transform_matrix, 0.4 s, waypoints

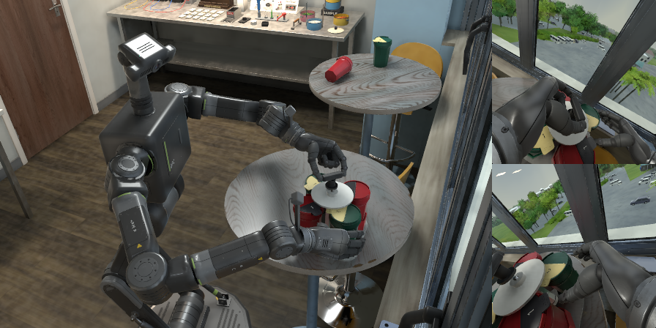R 599 -224 1157, 18 83 -53, 98 -21 0, 92, tips 15 -7 124, 21 100 125, 4 100 126, -13 101 122, -27 100 104. L 566 -112 1255, 39 -74 -55, -89 -47 0, 36, tips 16 -10 124, 15 -77 125, 6 -45 63, -10 -43 56, -22 -41 51. Base. Camera 591 -1115 2014, -21 78 -59, 98 21 -6
right matrix: 0.113 0.977 0.179 0.599 0.519 -0.212 0.828 -0.224 0.847 -0.001 -0.531 1.157; gripper: 0.092; thumb: 0.015 -0.007 0.124; index: 0.021 0.100 0.125; middle: 0.004 0.100 0.126; ring: -0.013 0.101 0.122; little: -0.027 0.100 0.104
left matrix: 0.254 -0.885 0.390 0.566 -0.489 -0.465 -0.738 -0.112 0.835 -0.003 -0.551 1.255; gripper: 0.036; thumb: 0.016 -0.010 0.124; index: 0.015 -0.077 0.125; middle: 0.006 -0.045 0.063; ring: -0.010 -0.043 0.056; little: -0.022 -0.041 0.051
base: 0.000 0.000 0.000

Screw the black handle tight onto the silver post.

right matrix: 0.114 0.977 0.179 0.602 0.519 -0.212 0.828 -0.212 0.847 -0.001 -0.531 1.151; thumb: 0.015 -0.006 0.124; ring: -0.013 0.100 0.122; little: -0.027 0.100 0.105
left matrix: 0.254 -0.886 0.387 0.569 -0.489 -0.463 -0.739 -0.113 0.835 -0.002 -0.551 1.252; gripper: 0.021; thumb: 0.017 -0.029 0.122; index: 0.017 -0.060 0.122; little: -0.021 -0.041 0.051
